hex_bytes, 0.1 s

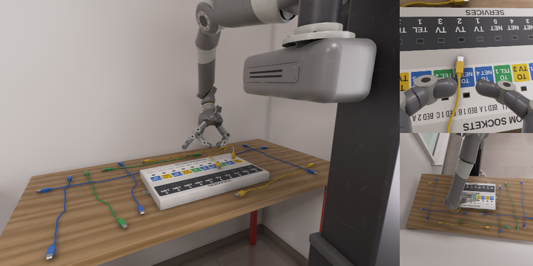R 58 283 930, 10 82 -56, -94 -11 -33, 22, tips 0 -24 158, 30 124 157, 0 22 160, -30 125 157. Base. Camera 404, 0 23 97, 100 1 0

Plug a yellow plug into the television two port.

8047F184F7E97FC824D99800800800800800800800800800800800800800800800
